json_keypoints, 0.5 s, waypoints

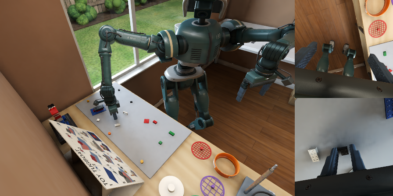R 145 -582 28, -1 1 -100, -100 -8 0, 26. L 475 21 311, 0 0 -100, 0 -100 0, 110. Base. Camera 851 -540 797, -71 18 -68, 28 96 -4
{"right": {"points": [146.0, -583.0, 148.0, 168.0, -580.0, 27.9, 122.5, -583.9, 28.1]}, "left": {"points": [475.1, 20.6, 430.5, 475.2, -44.4, 310.5, 475.1, 85.6, 310.5]}, "base": [0.0, 0.0, 0.000]}

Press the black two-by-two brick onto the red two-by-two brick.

{"right": {"points": [145.4, -582.9, 143.2, 154.6, -581.1, 23.1, 134.7, -582.8, 23.3]}, "left": {"points": [475.2, 20.7, 430.3, 475.2, -44.3, 310.3, 475.2, 85.7, 310.3]}, "base": [0.5, -0.5, 0.000]}
